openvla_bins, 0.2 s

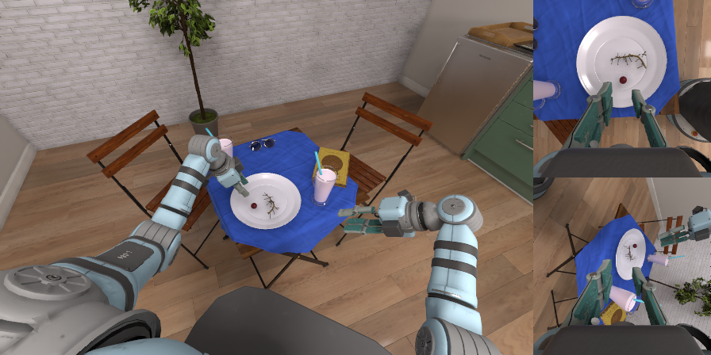R 217 110 619, -66 17 74, -54 -79 -30, 33. L -78 33 760, 30 45 84, 39 75 -54, 32. Camera 1433, 0 -68 -73

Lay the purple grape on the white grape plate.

done
